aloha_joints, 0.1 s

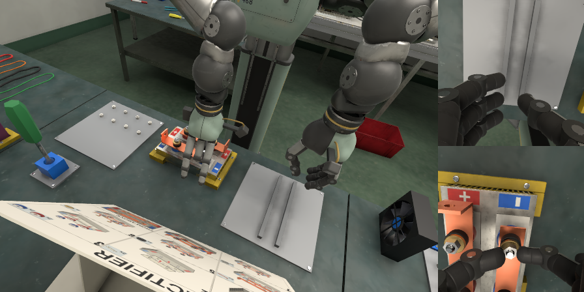R joints 99 1 -109 78 -73 12 157, 541 38 75, 0 0 -100, 98 18 -1, 10, tips 0 -15 129, 23 84 143, 0 13 131, -23 79 145. L joints 121 44 -129 106 -67 16 -119, 525 281 139, 1 -2 -100, 6 -100 2, 14, tips 0 16 145, 23 -15 146, 0 -15 147, -23 -15 146. Torso joints 723. Base. Camera 903 200 517, -66 -23 -72, -44 89 12
[2.115, 0.774, -2.253, 1.854, -1.171, 0.281, -2.076, 0.11, 0.000, 0.016, 0.145, 0.023, -0.015, 0.146, 0.000, -0.015, 0.147, -0.023, -0.015, 0.146, 1.720, 0.011, -1.908, 1.353, -1.276, 0.218, 2.737, 0.08, 0.000, -0.015, 0.129, 0.023, 0.084, 0.143, 0.000, 0.013, 0.131, -0.023, 0.079, 0.145, 0.723, 0.000, 0.000, 0.000]

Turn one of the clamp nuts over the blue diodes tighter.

[2.116, 0.774, -2.253, 1.855, -1.172, 0.280, -2.076, 0.11, 0.000, 0.016, 0.145, 0.023, -0.015, 0.146, 0.000, -0.015, 0.147, -0.023, -0.015, 0.146, 1.740, 0.014, -1.896, 1.359, -1.292, 0.233, 2.721, 0.10, 0.000, -0.016, 0.129, 0.023, 0.088, 0.141, 0.000, 0.014, 0.131, -0.023, 0.085, 0.142, 0.723, 0.000, 0.000, 0.000]
